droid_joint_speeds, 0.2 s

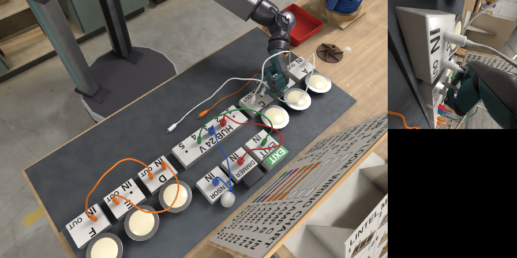R joints 0 74 256 -72 -68 25, 792 -196 69, -35 -82 -45, 93 -38 -3, 0, tips 19 35 106, 19 56 102, 7 32 71, -8 29 66, -17 29 62. Torso joints 685. Base. Camera 847 -764 769, -22 43 -87, 88 48 1

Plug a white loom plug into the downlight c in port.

[0.00, -0.02, 0.007, -0.01, 0.01, 0.02, 1.00, 0.000, 0.000, 0.000, 0.000, 0.000, 0.000, 0.000, 0.000, 0.000, 0.000, 0.000, 0.000, 0.000, 0.000, 0.000, 0.000, 0.000, 0.000, 0.00]
